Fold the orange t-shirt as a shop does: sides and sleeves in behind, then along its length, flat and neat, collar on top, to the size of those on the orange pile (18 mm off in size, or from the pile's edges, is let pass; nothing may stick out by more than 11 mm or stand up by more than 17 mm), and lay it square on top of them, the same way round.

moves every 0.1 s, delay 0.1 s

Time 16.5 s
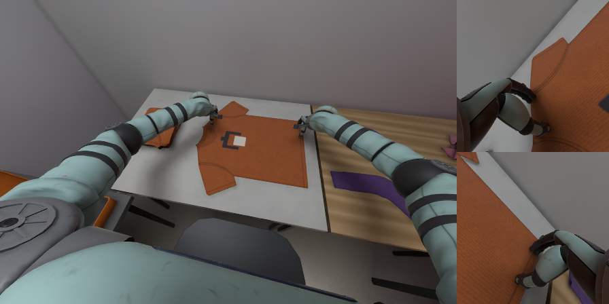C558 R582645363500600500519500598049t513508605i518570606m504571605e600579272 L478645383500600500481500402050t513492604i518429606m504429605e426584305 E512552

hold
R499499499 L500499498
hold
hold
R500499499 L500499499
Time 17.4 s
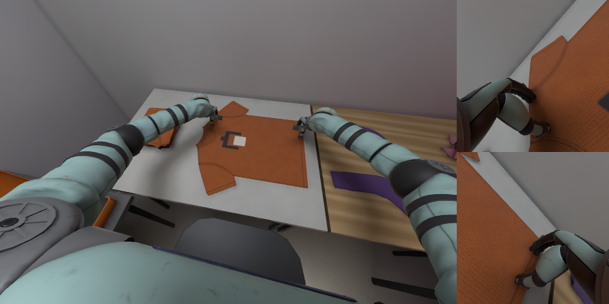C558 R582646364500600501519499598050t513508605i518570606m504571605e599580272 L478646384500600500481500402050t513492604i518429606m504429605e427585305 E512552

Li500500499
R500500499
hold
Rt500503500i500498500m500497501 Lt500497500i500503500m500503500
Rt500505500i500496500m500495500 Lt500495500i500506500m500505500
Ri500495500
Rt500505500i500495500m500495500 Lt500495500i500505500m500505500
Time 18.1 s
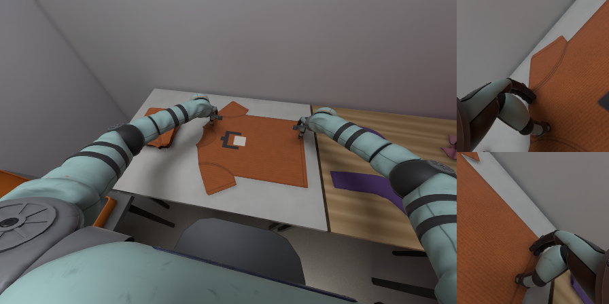C558 R582646364500600501519499598047t513509605i518569606m504569605e599580273 L478646384500600500481500402047t513491604i518432605m504431605e427585306 E512552

Rt500504500i500495500m500495500 Lt500495500i500505500m500505500
Rt500504500i500495500m500495500 Lm500505500
Rt500504500i500494500m500495500 Lt500496500i500504500m500505500
Rt500504500i500494500m500495500 Lt500496500i500504500m500505500
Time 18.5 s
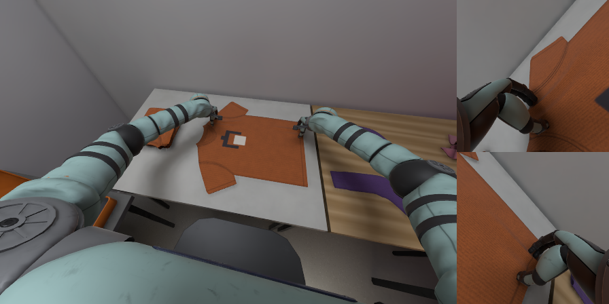C558 R582646364500600501519499598037t513513605i518564606m504563605e599580273 L478646384500600500481500402037t513487604i518437605m504438605e427585306 E512552

Rt500505500i500494500m500495500 Lt500495500m500505500
Rt500505500i500494500m500495500 Lt500495500i500504500m500505500
Rt500505500i500494500m500495500 Lt500495500i500504500m500505500
Rt500505500i500494500m500495500 Lt500495500m500505500
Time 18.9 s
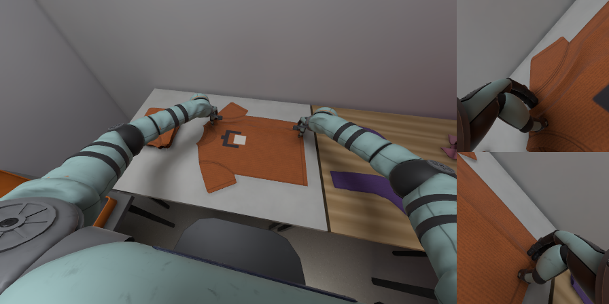C558 R582646364500600501519499598027t513517605i518557606m504557605e599580273 L478646384500600500481500402029t513484605i518442605m504443605e427585306 E512552

Rt500505500i500493500m500495500 Lt500495500i500504500m500505500
Rt500506499i500493499m500495500 Lt500494500m500505500
Rt500506499i500493499m500495500 Lt500494500i500504501m500505500
Rt500506500i500494500m500495500 Lt500494500i500504501m500505500
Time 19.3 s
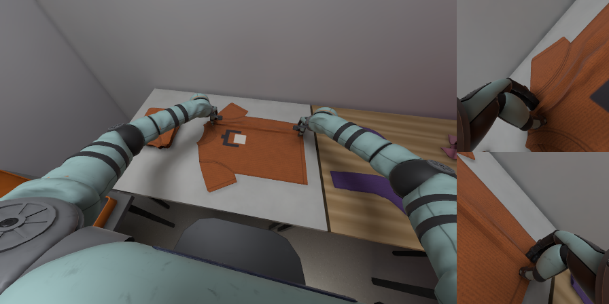C558 R582646364500600501519499598016t513522605i518550606m504551605e599580273 L478646384500600500481500402020t513480605i518446605m504449605e427585306 E512552

Ri500495500m500496500 Lt500494500i500505500m500505500
Rt500505500i500494499m500496500 Lt500494500i500507500m500505500
Rt500507499i500493498m500495500 Lt500493500i500507500m500506500
Rt500507499m500495500 L500501499t500493499i500507499m500506499
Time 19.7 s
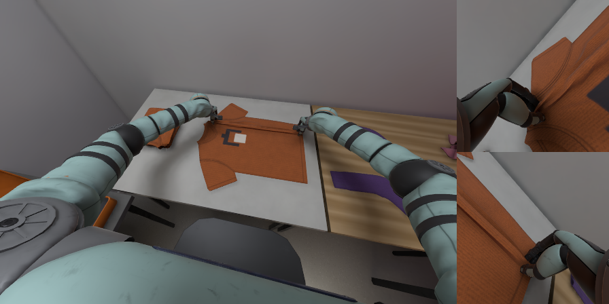C558 R582646364500600501519499598007t513525605i518544606m504546605e599580273 L478646384500600500481500402009t513474605i518451606m504454606e427585306 E512552

Rt500503500m500495500 Lt500492499i500508498m500506499
Ri499500500m500495500 Lt500495499i500505499m500502499
Rt501515496i499492497m500497498 Lt501484495i499509497m500505497
Rt502526490i498485493m500493496 Lt503473489i498516493m500509495
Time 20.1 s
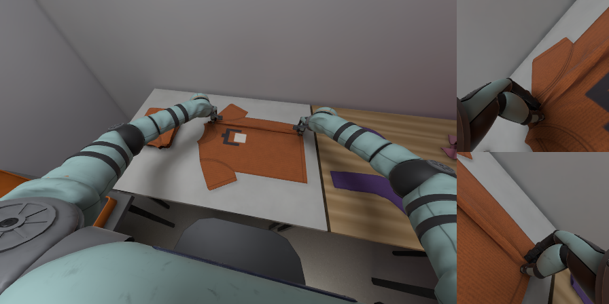C558 R582646364500600501519500598003t513525606i518543606m504541606e599580273 L478646384500600500481500402003t512473606i518457606m504457606e427585306 E512552

Rt503534484i497479489m501491494 Lt504466483i497520489m501512493
hold
Ri497479489 Lt505466483
hold
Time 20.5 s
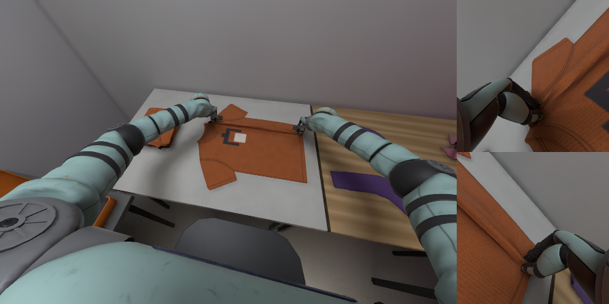C558 R582646364500600500519500598001t513527605i518542605m502540605e599580273 L478646384500600500481500402000t512471605i518458605m502458605e427585306 E512552

Rt504533484
Ri497479489m503490494
hold
hold
Rt504534484
hold
Ri497478489
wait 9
R501499499 L500499499
R501496498 L500496499501500500500
R500492498501500500500 L500492499
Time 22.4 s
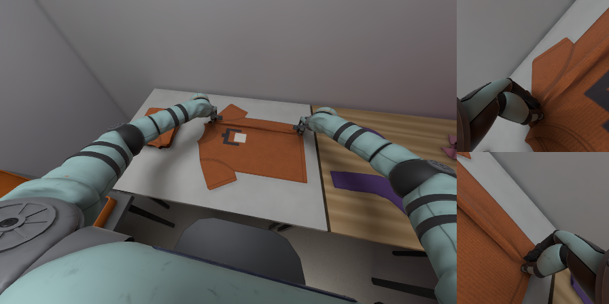C558 R582646364500600500519500598001t513527605i518542605m502540605e599580273 L478646384500600500481500402000t512471605i518458605m502458606e427585306 E512552

R499488498 L500487498501500500500
R500484498502500500500 L499484497502500500500
R500482497 L499482497
R499482497501500500500 L500482498502500499500
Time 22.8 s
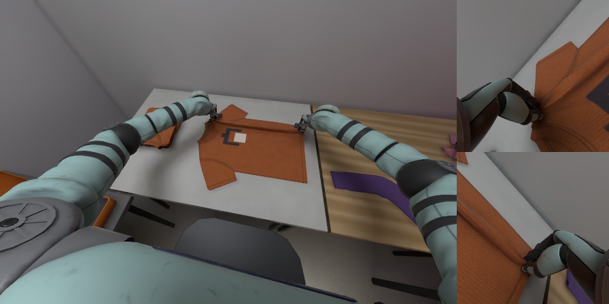C558 R582642363500600502519498598001t513527605i518541605m502540605e602578271 L478642383500600502481502402000t512471605i518458605m502458606e424584305 E512552

R500482498502500500500 L500482499
R500482498 L500483498501500500500
R500482498501500499500 L500482498502500500500e495491502
R500482498502500499500m503489494 L499482498
